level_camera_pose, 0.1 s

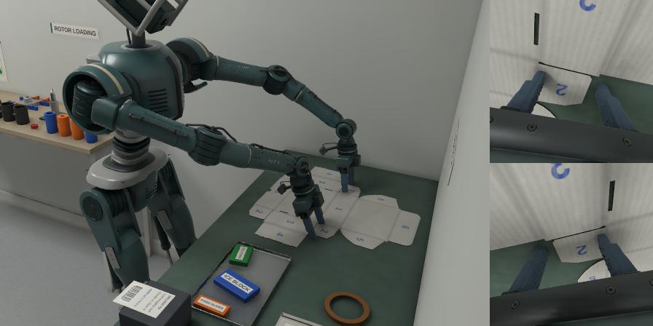R 239 775 1164, 36 93 -11, 44 -7 89, 70. L 393 777 1445, 13 98 -12, 47 5 88, 70. Base. Camera 1592, 1 44 90, 100 -3 0
R560694541536593489544493589070 L598694611513598488547505588070 B500500500

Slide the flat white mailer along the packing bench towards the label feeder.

R560694541536593490544493589070 L598695611513598487547506588070 B489499500
